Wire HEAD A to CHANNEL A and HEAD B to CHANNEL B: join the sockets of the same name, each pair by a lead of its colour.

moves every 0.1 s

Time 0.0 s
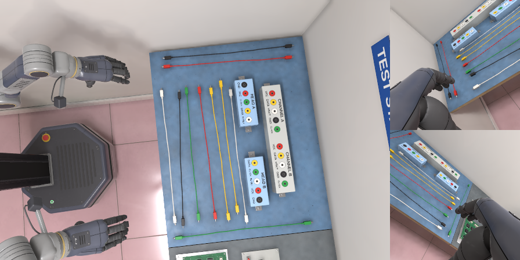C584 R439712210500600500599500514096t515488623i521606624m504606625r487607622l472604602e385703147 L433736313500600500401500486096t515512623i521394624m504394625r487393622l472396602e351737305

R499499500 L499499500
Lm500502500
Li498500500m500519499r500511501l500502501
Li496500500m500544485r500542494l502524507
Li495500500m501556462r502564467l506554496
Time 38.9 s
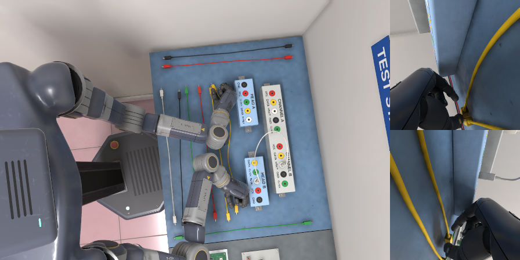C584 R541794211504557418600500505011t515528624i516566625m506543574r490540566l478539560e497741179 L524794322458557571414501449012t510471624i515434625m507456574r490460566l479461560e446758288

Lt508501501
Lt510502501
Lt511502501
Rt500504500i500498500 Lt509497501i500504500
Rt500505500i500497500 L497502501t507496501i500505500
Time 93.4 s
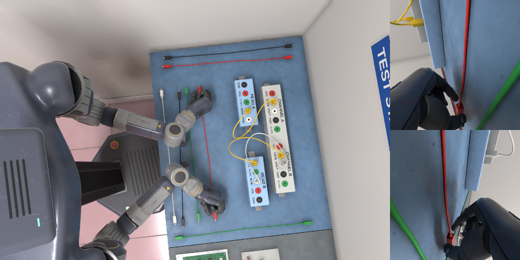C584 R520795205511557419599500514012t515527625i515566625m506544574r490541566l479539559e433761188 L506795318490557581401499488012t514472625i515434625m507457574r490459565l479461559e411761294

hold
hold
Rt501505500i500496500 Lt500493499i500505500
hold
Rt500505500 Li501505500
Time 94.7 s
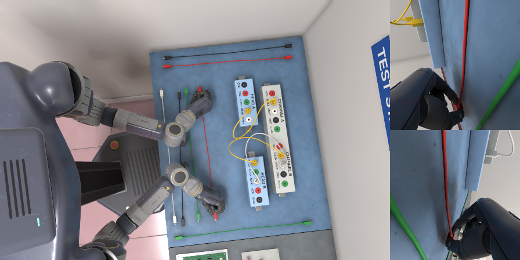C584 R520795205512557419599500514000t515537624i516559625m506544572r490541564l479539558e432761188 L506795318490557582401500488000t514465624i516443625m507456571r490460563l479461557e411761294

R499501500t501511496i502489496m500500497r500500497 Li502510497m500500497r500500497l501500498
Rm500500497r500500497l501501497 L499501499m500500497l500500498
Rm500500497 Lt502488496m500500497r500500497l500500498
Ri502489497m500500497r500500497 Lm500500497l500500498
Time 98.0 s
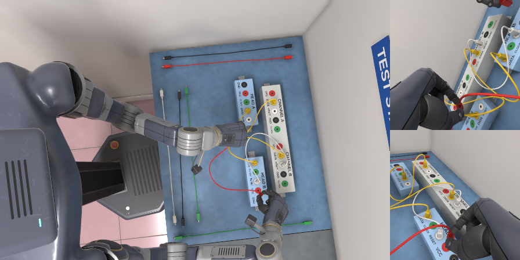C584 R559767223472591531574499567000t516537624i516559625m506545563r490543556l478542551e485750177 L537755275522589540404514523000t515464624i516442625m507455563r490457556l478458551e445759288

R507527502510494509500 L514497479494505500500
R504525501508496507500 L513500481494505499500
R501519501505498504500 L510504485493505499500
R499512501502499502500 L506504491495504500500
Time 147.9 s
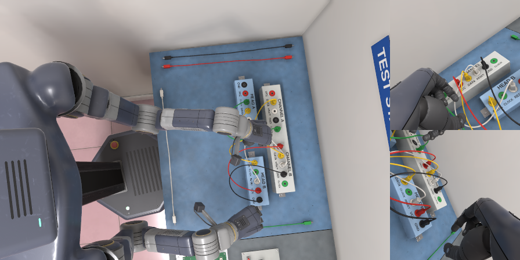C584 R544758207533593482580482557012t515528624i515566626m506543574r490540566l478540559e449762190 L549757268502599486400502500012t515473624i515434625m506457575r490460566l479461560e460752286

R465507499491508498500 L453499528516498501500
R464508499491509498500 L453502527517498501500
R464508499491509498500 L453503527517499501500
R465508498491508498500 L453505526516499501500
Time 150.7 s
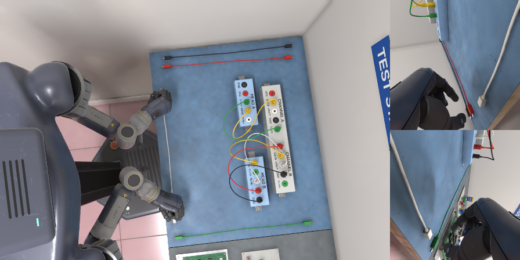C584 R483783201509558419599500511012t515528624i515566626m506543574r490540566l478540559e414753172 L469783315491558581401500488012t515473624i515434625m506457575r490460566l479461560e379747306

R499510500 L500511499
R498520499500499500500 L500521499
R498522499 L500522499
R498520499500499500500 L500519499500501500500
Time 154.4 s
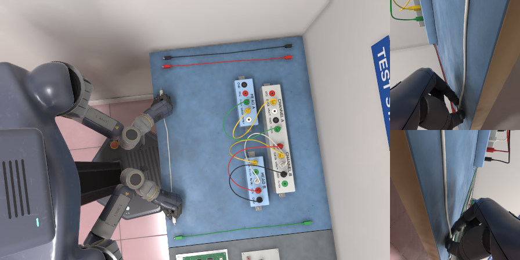C584 R482795201511558419599500513001t515534624i516556626m506545564r490542557l478541552e413752171 L470795314492558581401500490002t515467624i516444625m507456565r490459558l479459552e380747306

R503483501505498499500t501510497i501489496m500501499l500500499 L502482499494501500500i501505498r499499499l500499499
R505475503509497498500t501506498i501493498 L506474499490502499500m500500501r499499500
R509470506511496497500m500499500l500500501 L512469498487503499500m500500501l500500501
R515468509511495497500m500499501r500500501 L518467497485503499500
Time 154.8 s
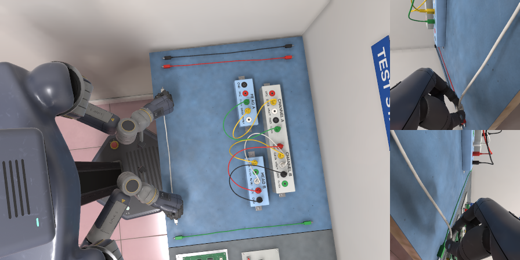C584 R485785203516567427598496517002t515534624i516556626m506545563r490543556l478541551e411750168 L473785313495569572400500493003t515467624i516444625m507456565r490458557l478459552e377746306

R520469512512495498500 L524467495484503499500
R523472514512495498500 L528469494484503499500
R524474515512495498500 L531473494483504499500
R525476516512494498500 L533476493483504499500
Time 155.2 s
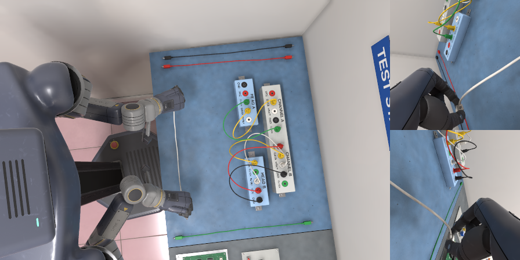C584 R494773210523578442597489523002t515534624i516556626m506545564r490543557l478541552e415752170 L485772310499585552400500498003t515467624i516444625m507455565r490458557l478459552e388754299

R526478516512494498500 L534478492483504500500
R527480517512494499500 L535481492483504500500
R528482518512494499500 L536484492483504500500
R528483517512494499500 L537485492483504500500
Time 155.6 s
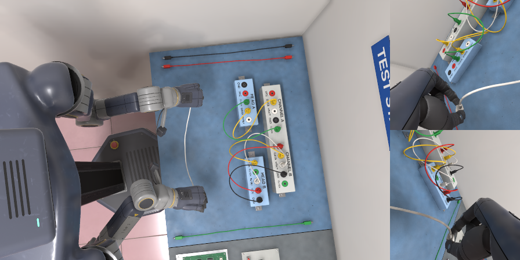C584 R507764218529587460594483530002t515534624i516556626m506545564r490543557l478541552e423757177 L501764306502596529400500504003t515467624i516444625m507455565r490458557l478459552e414762292

R527484518512493499500 L538487492484504501500
R528484518512493499500t501508498m500500501 L538489491484504501500
R528485518513493500500t501507499 L538491491483504501500
R528487518513493500500 L538494492483503501500
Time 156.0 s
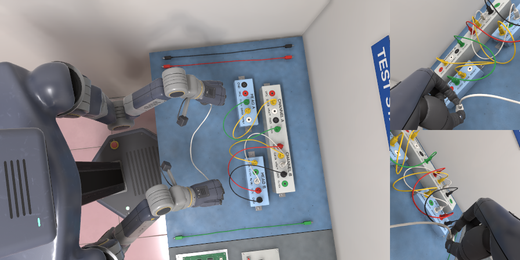C584 R520757227532593480590476535002t515534624i516556626m506544565r490543557l478541552e435761184 L518759302500600503401500510003t515467624i516444625m507455565r490458557l478459552e439760291

R529488519512493500500t501507498 L539497492483503501500t501493498r500500501
R529488519512493500500t501508498 L539500491483504501500t501492498i501506498r501500500
R529489518512492500500 L538505492484504501500t501490497i501508497m500500499r500500499l500500499e531486499
R529490518512492500500t502509497i502491497m500500499 L537510492484503502500t501489497i501509497
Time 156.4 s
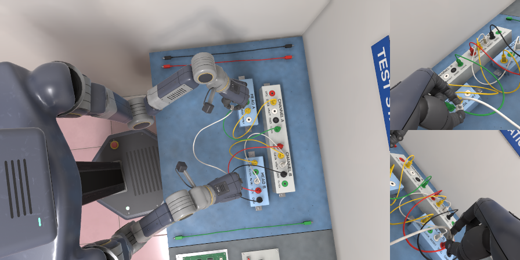C584 R534753237532595501586470541002t515534624i516556626m506545565r490543557l478541552e449762188 L536760297497597477401501516002t515467624i516444625m507455565r490458557l478459552e455755291

R530491519512492500500t502511497i502489496r500500499l501500499 L535516492484503502500t501488496i501511496m500500498r500499499
R530492519512492501500t502512496i502488495m500500498 L532523494484503502500t502487496i502512496r500499499
R530494520512491501500t502513496i502486495 L525528495485503502500
R531496520512491501500t502515495r500501499l500500499 L516530497486503502500
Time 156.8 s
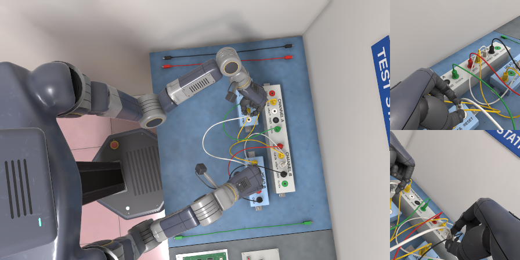C584 R548749246529593522581464545001t515534624i516556625m507545563r490542557l479541551e461761191 L550769293491589454402501521001t515466624i516444625m507455563r490457556l478459551e465749293

R526499517512492501500i502486495 L508527499489502502500
R519503512510493501500 L503522500493501501500
R511504507507495501500 L500513500497501500500
R503502502504498500500t502512496i502487495 L499505500t501490497i502510496
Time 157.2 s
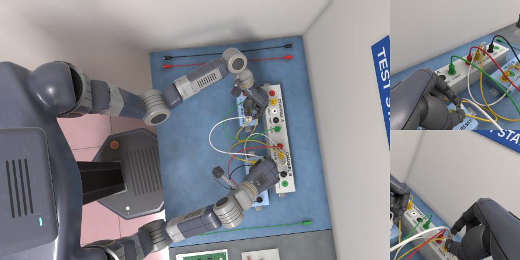C584 R557750253524589538577459548001t515534624i516556626m507545563r490543556l478541551e468759191 L553778293487582444403502524002t515466624i516444625m507455563r490457556l478459551e467748295

Rt501508498i501492497 Lt501494498i501506498
Rt501506498i501493498l500500501 Lt501496499i501505499m500500501
Rm500500501r500499501 Lr500500501l501500501
Lm500500502r500501501
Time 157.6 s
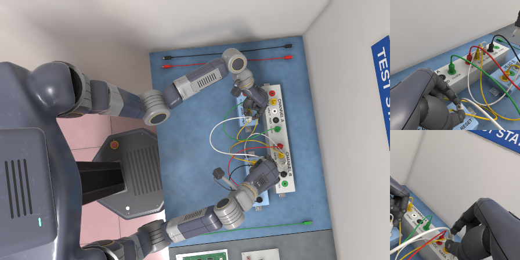C584 R557750253524589539577458548002t515534624i516556626m507545563r490543556l478541551e468759191 L553778293488582444403502524003t516467624i516444626m507455563r490457556l478459551e467748295

Rm500500502l501500501
hold
R498499500
hold
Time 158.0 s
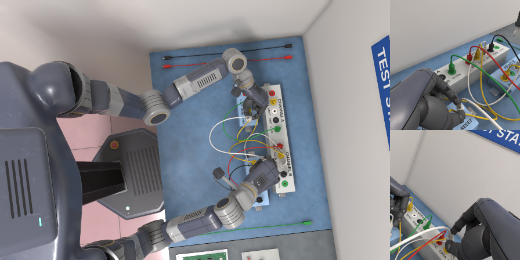C584 R557750253524589539577458548002t515534624i516556626m507545565r490542557l479541552e468759191 L553778293488582444403502524003t516467624i516444626m507455565r490458557l478459552e467748295

hold
hold
hold
L503500497
L507500494
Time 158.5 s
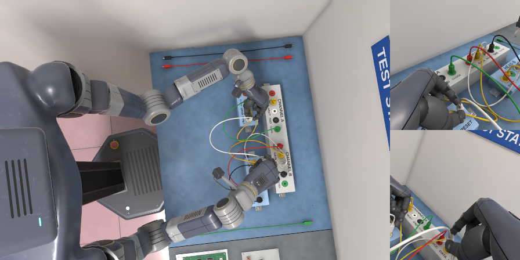C584 R557750253524589539577458548002t515534624i516556626m507545565r490542557l479541552e468759191 L554778292488582444403502524003t516467624i516444626m507455565r490458557l478459552e467747295

L506501494t500493499i501508498r500500501
L503502497
L496501502
L491499507
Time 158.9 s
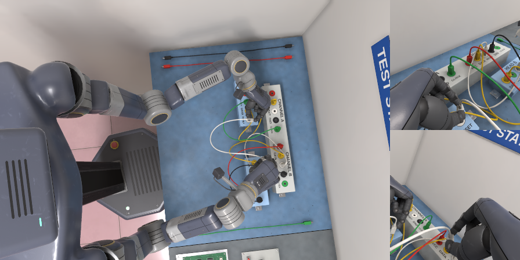C584 R557750253524589539577458548002t515534624i516556626m507545565r490542557l479541552e468759191 L554779292488582444403502524003t515467625i516445626m507455565r490458558l478459552e468747295

L488499509t500492498i501509497
L488500509
L495500504
L502498498
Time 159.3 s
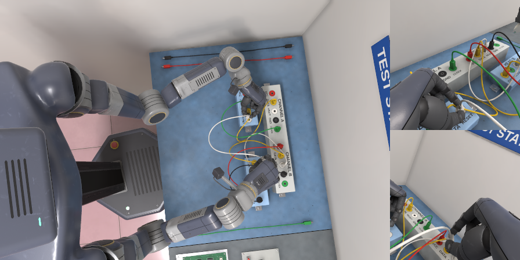C584 R557750253524589539577458548002t515534624i516556626m507545565r490542557l479541552e468759191 L552779294488582444403502524002t515467625i516445626m507455565r490458558l478459552e466748295

L505497495
L504497495
L502498496
hold
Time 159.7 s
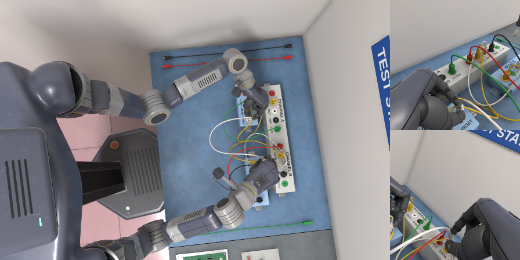C584 R557750253524589539577458548002t515534624i516556626m507545565r490542557l479541552e468759191 L553778293488582444403502524002t515467625i516445626m507455565r490458558l478459552e467748295

hold
L499499500
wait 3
L498499500
hold
hold
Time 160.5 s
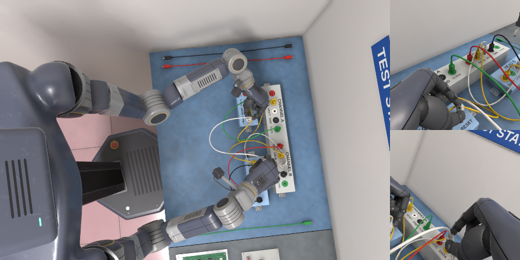C584 R557750253524589539577458548002t515534624i516556626m507545565r490542557l479541552e468759191 L553778293488582444403502524002t515467625i516445626m507455565r490458558l478459552e467748295

hold
L500500499500500503500t501490498i502510497
L501501498500500505500r500500499
L500503498t501490497m500500499
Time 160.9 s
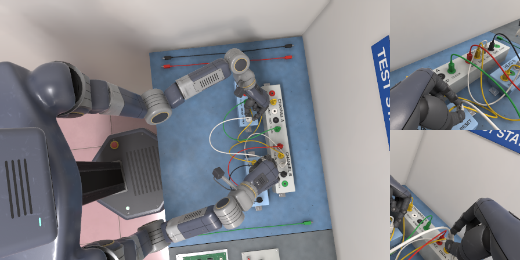C584 R557750253524589539577458548002t515534624i516556626m507545565r490542557l479541552e468759191 L554779292484581444403497524002t515467625i517445626m507455565r490458558l478459552e468747295

L499505499501500501500t501489497i501511497
L498505499
L498504500
L498504500t501487496i502514495r500499499l500500499
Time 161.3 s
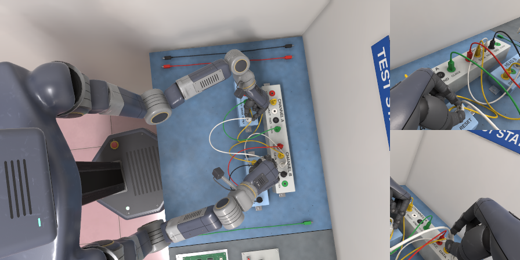C584 R557750253524589539577458548002t515534624i516556626m507545565r490542557l479541552e468759191 L554780292484582445403497524002t515467625i516446626m507455564r490458557l478459552e468747295

Lt502484496i503515495m500500499
Lt502483495i503517494
Lt502481494i503518493
L498503499t502479493i503520492
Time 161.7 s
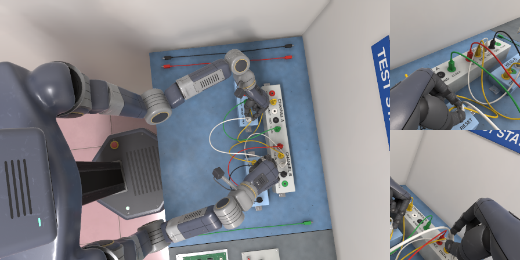C584 R557750253524589539577458548002t515534624i516556626m507545565r490542557l479541552e468759191 L554780292484582445403497524002t515467625i516446626m507455563r490457557l478459551e468746295

Lt502478493i504520492r499500499
Lt502477492i504521491
L498505499t504466486i507532484
L497508499t505459480i508538477
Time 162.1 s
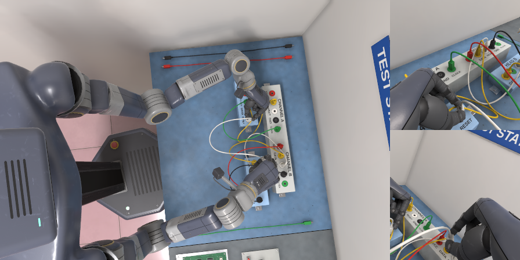C584 R557750253524589539577458548002t515534624i516556626m507545565r490542557l479541552e468759191 L554781292484582445403497524001t515467625i516447626m507455563r490457556l478459551e468747295

L497511500t505459479
L496514500t505459479i508539476
L495515499
L495516498
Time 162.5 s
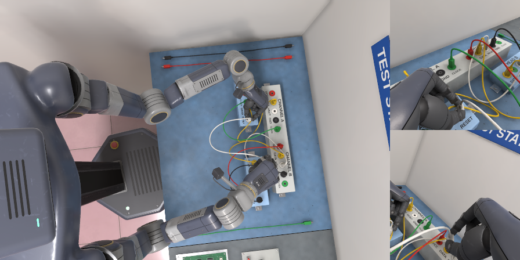C584 R557750253524589539577458548002t515534624i516556626m507545565r490542557l479541552e468759191 L554782292485582444403498523000t515466625i517446626m507455563r489457556l478459551e468747296

hold
L496513498
hold
hold
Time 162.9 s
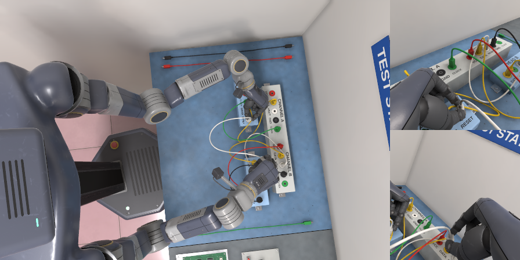C584 R557750253524589539577458548002t515534624i516556626m507545565r490542557l479541552e468759191 L554783293485582444403498523000t516466625i517446626m507455563r489457556l478459551e468747296

hold
R504494506500500503500 L496511498t504461481i507538478
R507489514501499505500 L496508499t502473489i504525488m500500503r500501502l500500501
R509489519501499506500 L496505500t500494497i500502497m500502507r500501504l501502505
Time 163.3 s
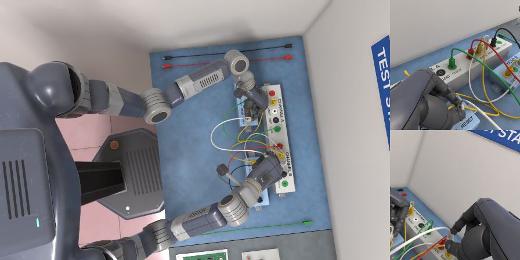C584 R559747257520590540579461548002t515534624i516556626m507545565r490542557l479541552e473757192 L554782293484582444403498524000t516466625i517446626m507456564r490458557l478459552e468747296

R510492522501499507500 L497500501t499505499i498488499m500502508r501502509
R510493522501499506500 L498492503502501499500t499507499i498488498m500501508l501502507
R509495523501500506500 L500481506504502497500t499508500i498488499m500500503
R509496523502500506500 L502474507506503495500t500504500i499495500m500500502l500500503
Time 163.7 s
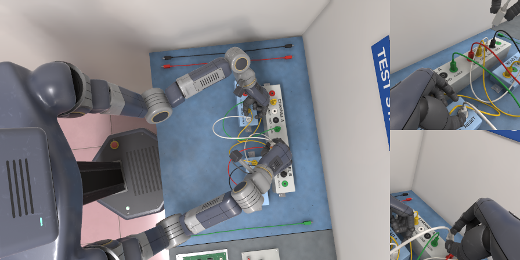C584 R564745268510591541582469548002t515534624i516556626m507545565r490542557l479541552e483752196 L554777295485584449403499526013t515473624i515433625m507457573r491459565l479461559e468747296

R509498522502500505500 L503472508507505494500i500499501m499499502r500500501
R510500521502500505500 L504472509509506492500i500502501
R510502522501500506500 L506472510511506490500t500499500
R510504522501500506500 L507474511511507489500
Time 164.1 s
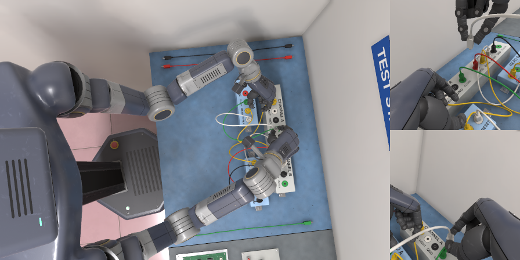C584 R568746278501590543584476548002t515534624i516556626m507545565r490542557l479541552e491747202 L557766300493593463406507535013t515473624i515434626m506456574r491459566l479461560e471744298

R510505522502500506500 L507475512511507489500
R509508521502500506500 L508477513511506489500
R508510520502500505500t501508498i501491497 L510479514510505488500
R508512518502501506500t502510497i502490496m500500499 L512481516509505488500
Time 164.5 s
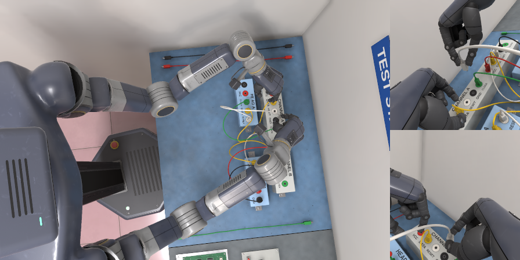C584 R572750287493589546586483548002t515534624i516556626m507545565r490542557l479541552e496741207 L562756307507597478412517545012t515472624i515434626m506456574r491459566l479461560e474742300

R508515517502501506500t502511497i502488496m500500498l500500499 L513484517509505488500
R507517515502501505500t502513496i502488495r499501499 L514487518509505487500
R506519513502501505500t502511497i502489496 L515491518509504487500
R505521509502501506500t501510498i501491497 L516494519508503487500
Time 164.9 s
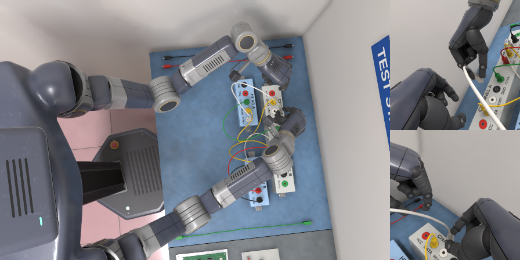C584 R575758294485586548588490546001t515534624i516555625m507545563r490543556l478541551e498737212 L570751316525596491420526554012t515472624i515434626m506456574r491459566l479461560e476739304

R503523507502501506500t501508498i501492498 L517498519507504486500
R502524505502501506500t501507498i501494498 L517503519507503486500
R502523503502501506500i501493497m500500501l500500501 L515507518507502487500
R501520502502501505500r500499501 L511511513506502488500
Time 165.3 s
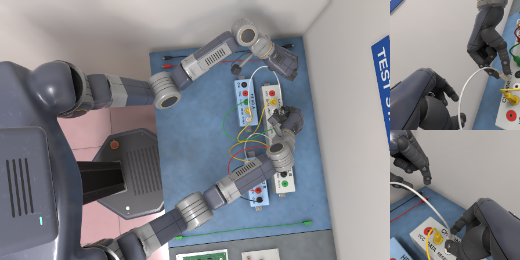C584 R577769297477583551589497545002t515534624i516556626m507545564r489543556l478541552e500734215 L578753325544590499429535561012t515472624i515434626m506456574r491459566l479461560e476738307

R500515500501501503500l501500501 L507513508504501490500
R498508499501500502500 L502509503
hold
L499499499
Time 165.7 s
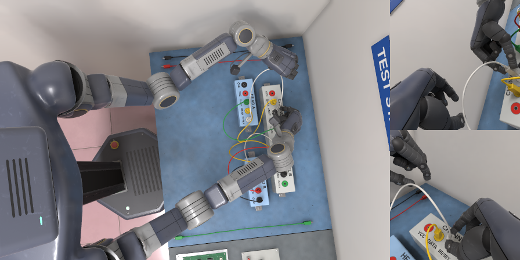C584 R577772297475582552589499545002t515534624i516556625m507545564r490542557l478541552e500733216 L580756326549587501431538562012t515472624i515434626m506456574r491459566l479461560e474739307

hold
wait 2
R499499498 L499498498
R499498497
R499498498
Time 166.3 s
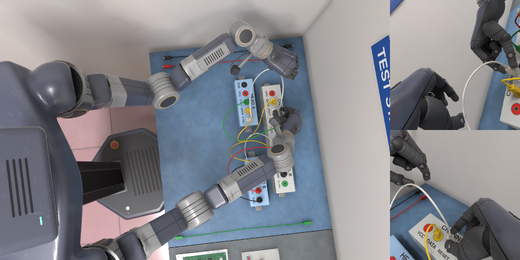C584 R577772297475582552589499545002t515534624i516556625m507545564r490542557l478541552e500733215 L580756326549587501431538562012t515472624i515434626m506456574r491459566l479461560e475739307

L499499498
hold
hold
R498502500t501508498i501492498m500500501
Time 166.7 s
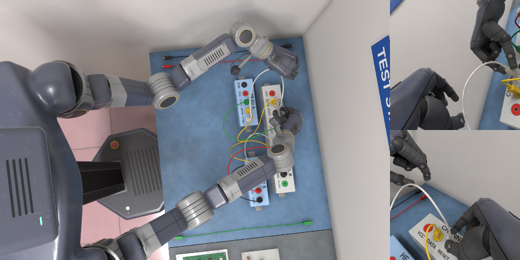C584 R577772297475582552589499545002t515534624i516556625m507545564r490542557l478541552e500733215 L580756326549587501431538562012t515472624i515434626m506456574r491459566l479461560e475739306

R498505501
R498505501m500500499
R499505500m500500499
R498504499
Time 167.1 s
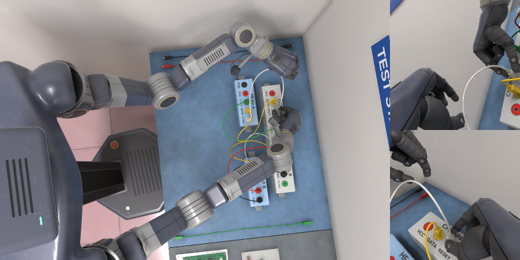C584 R577775298475582552589499545002t516534624i516556626m507545564r490542557l478541552e500732216 L580756326549587501431538562012t515472624i515434626m506456574r491459566l479461560e475739306

R497504498
Rt500510497i502490496m500500499r500501499l500500499
Rt500511497i502488496
Rt500513496i502487495
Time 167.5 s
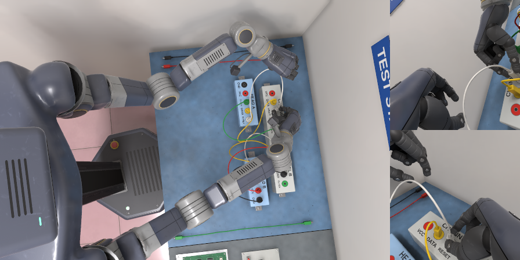C584 R576775297475582552589498545001t516534624i516556626m507545563r490543557l478541551e500733216 L580756326549587501431538562012t515472624i515434626m506456574r491459566l479461560e475739306

R498503499t500515495i502485494r500500499
Rt501516494i503483493
R498503499499500500500t502521492i504479491
R497506498t503532485i506469483
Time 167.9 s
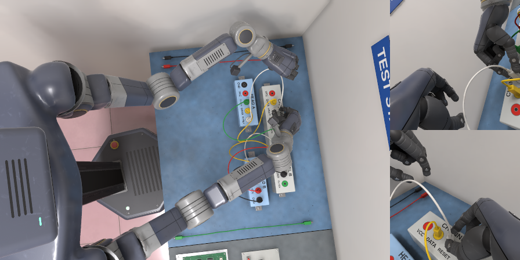C584 R577775297475582552589498545001t516535624i516555625m507545563r490543556l478541551e500733216 L580756326549587501431538562012t515472624i515434626m506456574r491459566l479461560e475739307

R496509497t504535483i508465480
R496512497t504535482i508465479
R495515497
R494516497
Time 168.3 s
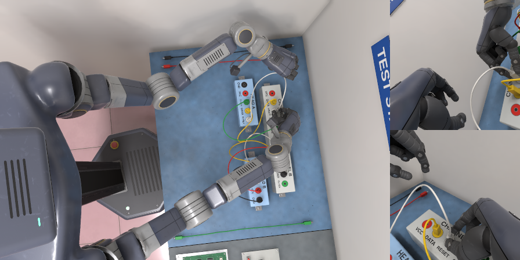C584 R576777297476582553590497544000t516536623i516556625m507545563r490543556l478541551e500733216 L579756326549587501431538562012t515472624i515434626m506456574r491459566l479461560e475739307

R493515498
R494514498
hold
R495513497
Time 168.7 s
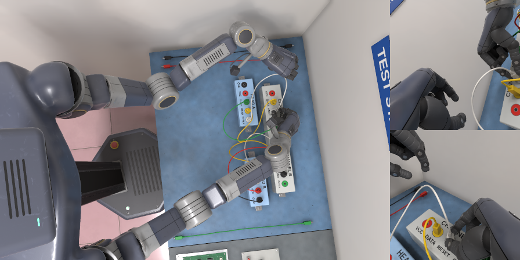C584 R576777297477581553590497544000t517536623i516556625m507545563r490543556l478541551e500733216 L579756326549587501431538562012t515472624i515434626m506456574r491459566l479461560e475739307

hold
hold
hold
R495511497t501518493i503481492 L492495497501498500500e496506492
